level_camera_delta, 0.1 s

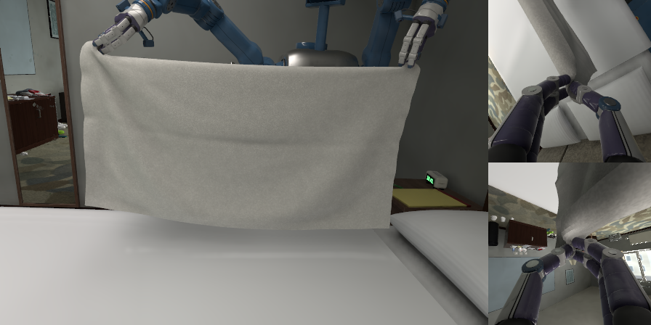R -355 -41 848, -51 62 -60, 74 -3 -67, 0, tips 0 -3 145, 12 11 147, -12 11 147. L 415 -39 871, -37 90 -23, 54 41 74, 0, tips 0 9 146, 12 -6 148, -12 -7 148. Camera 1101, 1 27 96, 100 -5 0

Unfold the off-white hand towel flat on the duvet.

R499501501500500500500t500523486i500479490m500480490 L501500500500500500500t500473484i500522488m500523487
